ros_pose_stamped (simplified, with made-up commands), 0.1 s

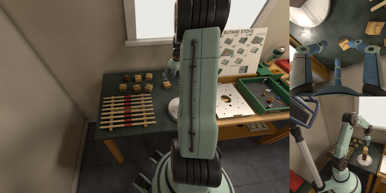R 247 -430 128, -1 -1 -100, 97 -25 -1, 62, tips 0 -39 147, 34 19 146, -33 19 146. Base. Head -52 51. Camera 22 150 682, 39 -49 -78, -79 -62 0
pose: {position: {x: 0.2473, y: -0.4304, z: 0.1283}, orientation: {x: 0.789, y: 0.614, z: -0.008, w: 0.003}}
gripper: {position: 0.0615}
thumb: {thumb_x: 0.0000, thumb_y: -0.0386, thumb_z: 0.1466}
index: {index_x: 0.0341, index_y: 0.0193, index_z: 0.1462}
middle: {middle_x: -0.0333, middle_y: 0.0193, middle_z: 0.1462}
base: {forward: 0.0000, left: 0.0000, turn_left: 0.000}
head: {pan: -0.907, tilt: 0.891}

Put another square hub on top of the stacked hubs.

pose: {position: {x: 0.2639, y: -0.4417, z: 0.1023}, orientation: {x: 0.835, y: 0.550, z: -0.004, w: 0.006}}
thumb: {thumb_x: 0.0000, thumb_y: -0.0378, thumb_z: 0.1460}
index: {index_x: 0.0334, index_y: 0.0188, index_z: 0.1461}
middle: {middle_x: -0.0335, middle_y: 0.0194, middle_z: 0.1462}
base: {forward: -0.0001, left: 0.0000, turn_left: 0.000}
